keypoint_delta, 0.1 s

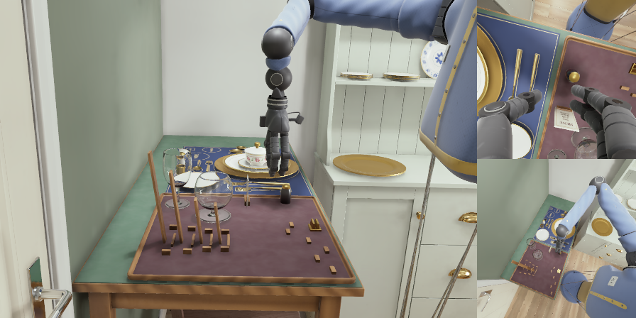R 120 398 1289, 0 100 0, 19 0 -98, 52, tips 0 -38 177, 15 36 178, -15 36 178. Base. Camera 510, 1 28 96, 100 -3 0

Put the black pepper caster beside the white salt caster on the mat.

R529509474509500500491500498t500500500i500500500m500500500 B500500500
